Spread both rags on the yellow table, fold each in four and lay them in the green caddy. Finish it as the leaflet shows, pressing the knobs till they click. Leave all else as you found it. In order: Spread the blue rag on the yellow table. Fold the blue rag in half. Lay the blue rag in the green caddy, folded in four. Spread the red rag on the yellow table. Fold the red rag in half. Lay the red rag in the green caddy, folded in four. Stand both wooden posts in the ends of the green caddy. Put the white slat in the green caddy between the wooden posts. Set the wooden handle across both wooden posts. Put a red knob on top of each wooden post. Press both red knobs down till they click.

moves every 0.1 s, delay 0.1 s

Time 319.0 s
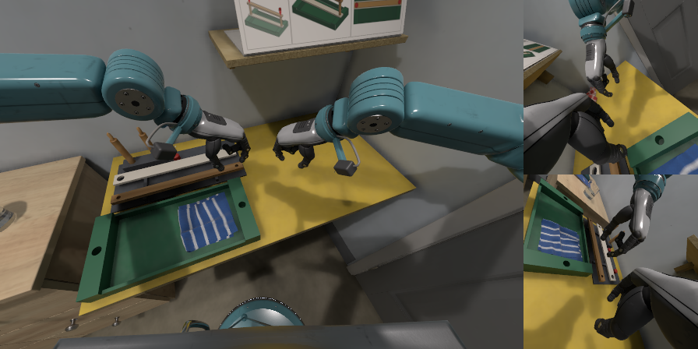C552 R521581327508598516413499550022t515521624i516573625m506543574e607543291 L483576320500600500413500450023t515480625i515426625m507457574e393522283 E498552

R541491531500517499500 L520489508500493500500e520487510
R540491532500516499500 L519489507500492500500
R539491533500516500500 L518489507500492500500
R539490534500517500500 L518489507501491500500
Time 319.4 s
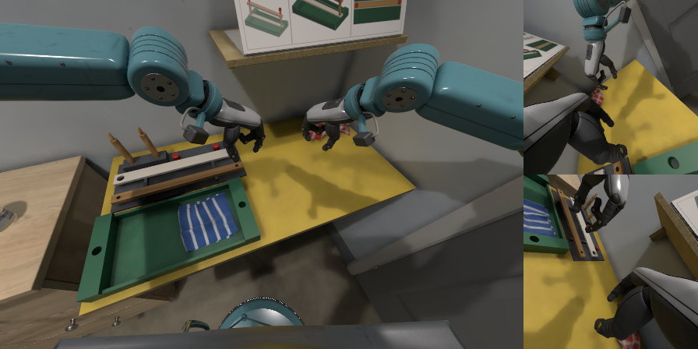C552 R539577341512598513428499570022t515521624i516573625m506543574e614541285 L492572324500600499419499441023t515480625i515426625m507457574e402516288 E498552

R539490534500517500500 L517489506501489500500
R538491535500516500500e501493499 L516489505500489500500
R538491535500516500500 L516489506500489500500
R538491535500517500500 L516489506500489500500
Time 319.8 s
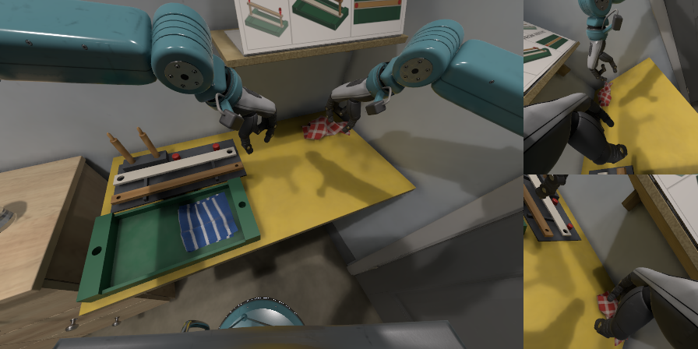C552 R555573356514599509447500585022t515521624i516573625m506543574e615539284 L499567327500600500429500430023t515480625i515426625m507457574e410512291 E498552

R538491534500517499500 L516490506500490500500
R536491532500515499500 L515490506500490500500
R527493525501512500500 L512492504500492499500
R518496517501508500500 L508495502501495500500
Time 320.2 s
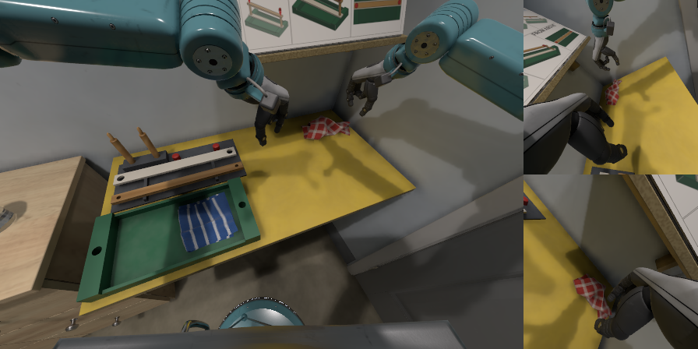C552 R571569369516599505468501595022t515521624i516573625m506543574e613537286 L506563329500600499441499420023t515480625i515426625m507457574e419508292 E498552

R509498509 L503497501
L501499501500499500500
hold
hold
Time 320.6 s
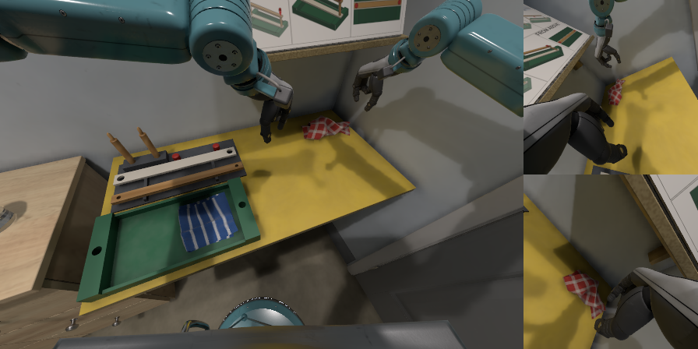C552 R574569373516599505473500596022t515521624i516573625m506543574e611536288 L507562330500600500443500418023t515480625i515426625m507457574e422507293 E498552

R500500500500501500500
hold
R499502500 L500502500
R499509500e499515503 L500508500e497521508
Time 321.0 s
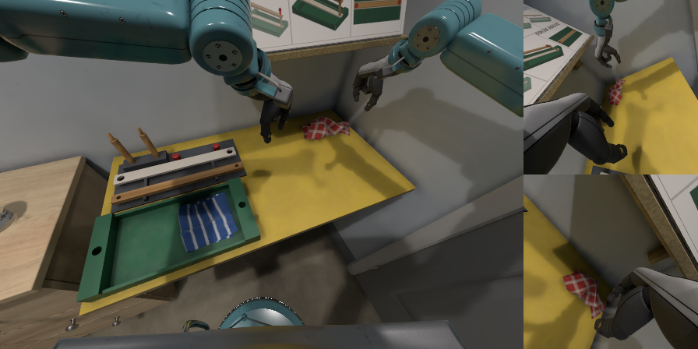C552 R574569373517599505474500596022t515521624i516573625m506543574e611536288 L507562330500600500444500417023t515480625i515426625m507457574e422507293 E498552

R500517501499500500500e499529506 L500516501e495540514
R500525502e500538507 L499525502499500500500e496550517
R500528502e501540506 L500528502e497551517
R500526500e501538506 L500526500e499546515
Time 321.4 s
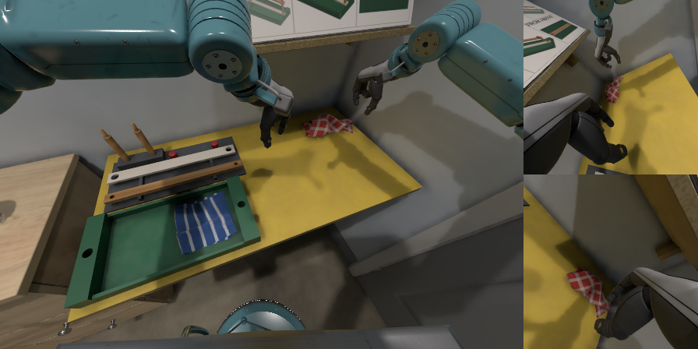C552 R574571370516599504474501596022t515521624i516573625m506543574e611540286 L507563327500600499443499418023t515480625i515426625m507457574e421514294 E498552

R500524500e501535506 L500524500e500541513
R500521500e501531506 L500521500e500537512
R500520500e501529506 L500520500e501534511
R500518500e501528506 L500519500e502533511
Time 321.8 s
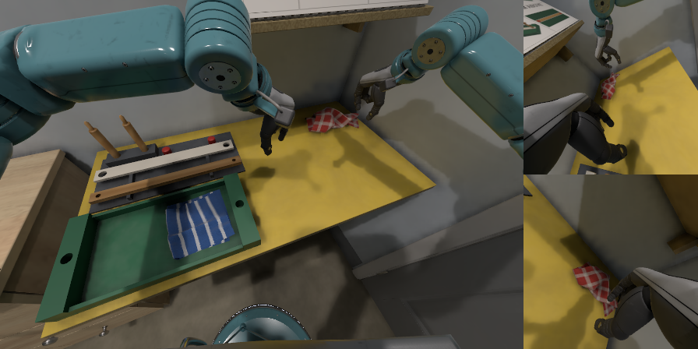C552 R575571365517599504474501596022t515521624i516573625m506543574e612546284 L507564322500600499443499418023t515480625i515426625m507457574e421523295 E498552

R500519500e501529506 L500519500e502534511
R500520500e501530506 L501520499e503535512
R501519499e501531506 L501520499e504537512
R500516499e500530507 L500516498e505536512
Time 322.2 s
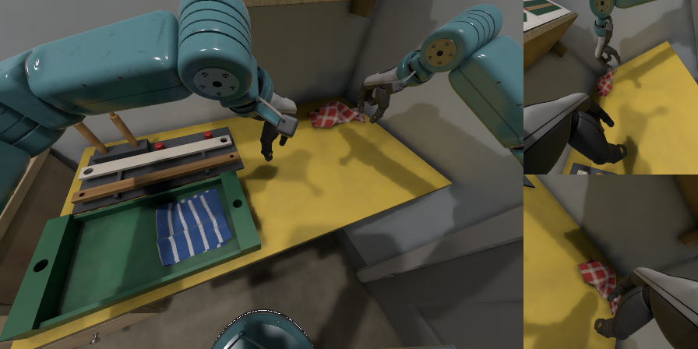C552 R575570360517599504474501596022t515521624i516573625m506543574e613549281 L508563317500600499443499418023t515480625i515426625m507457574e421528295 E498552

R500509499e499525507 L500509499e506531510
R500501499501500500500e498515505 L500503499501500500500e506520506
hold
hold
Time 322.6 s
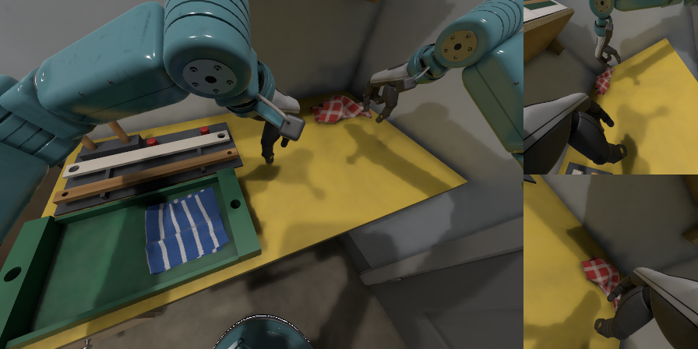C552 R575566356516599505474500597022t515521624i516573625m506543574e613553280 L508560313500600500443500418023t515480625i515426625m507457574e424534296 E498552

hold
hold
R504504505
R509507512
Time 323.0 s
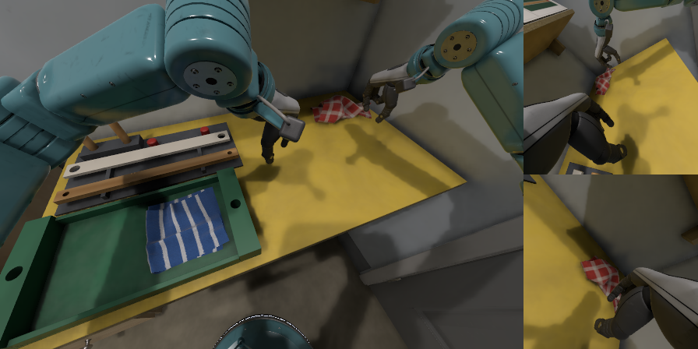C552 R575567357516599505474500596022t515521624i516573625m506543574e613553280 L508560313500600500443500418023t515480625i515426625m507457574e424535296 E498552

R516512522 L500500500
R522516530
R527518534500499499500
R528519536
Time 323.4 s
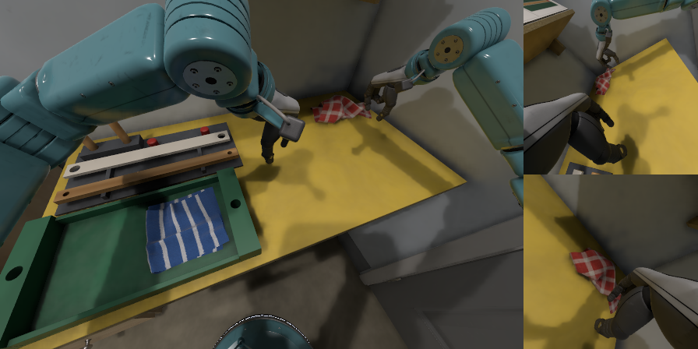C552 R583572367516599504474500596022t515521624i516573625m506543574e611554282 L508560313500600500443500418023t515480625i515426625m507457574e424535296 E498552

R526519534
R522520531
R514519521
R504516513
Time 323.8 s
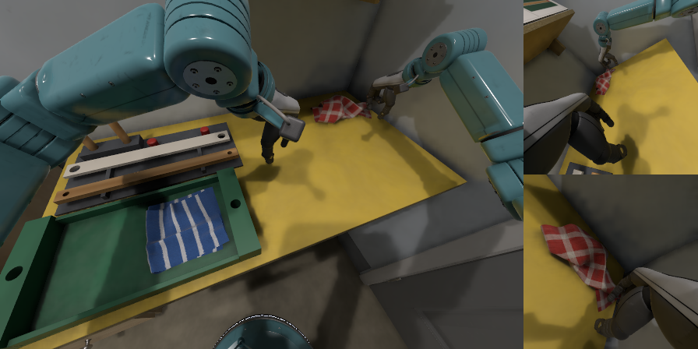C552 R593581380517599504473501596022t515521624i516573625m506543574e604553287 L508560313500600500443500418023t515480625i515426625m507457574e424535296 E498552

R498510511
R495504514500500500500
R494500515
R494501514
